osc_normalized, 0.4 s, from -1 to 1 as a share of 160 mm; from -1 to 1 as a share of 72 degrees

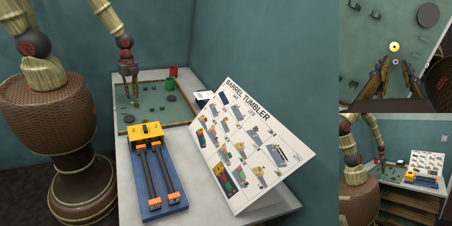R 416 -13 70, 2 -4 -100, -87 -50 0, 28. Base. Camera 448 -859 604, 17 77 -62, 98 -18 4

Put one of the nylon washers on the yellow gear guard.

[-0.005, 0.001, -0.059, 0.000, 0.000, 0.000, 0.57, 0.000, 0.000, 0.000]
